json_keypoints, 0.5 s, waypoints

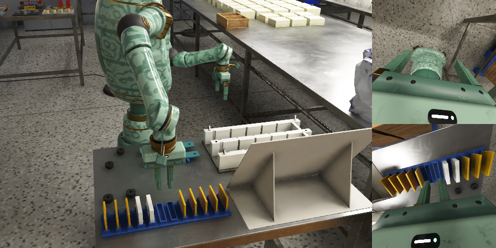R -26 -767 928, 0 0 -100, -100 1 0, 20. L 410 12 837, 0 0 -100, 0 -100 0, 110. Base. Camera -162 -1554 1545, 21 86 -47, 97 -24 1
{"right": {"points": [-26.2, -766.2, 1048.4, -6.3, -767.0, 928.4, -46.2, -766.5, 928.4]}, "left": {"points": [410.4, 12.4, 956.8, 410.4, -52.6, 836.7, 410.3, 77.4, 836.8]}, "base": [0.0, 0.0, 0.000]}

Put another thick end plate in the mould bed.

{"right": {"points": [-24.8, -765.8, 1048.5, -5.0, -766.7, 928.4, -44.8, -766.2, 928.5]}, "left": {"points": [411.2, 12.9, 956.2, 411.2, -52.1, 836.2, 411.0, 77.9, 836.2]}, "base": [-47.5, 9.3, -0.003]}
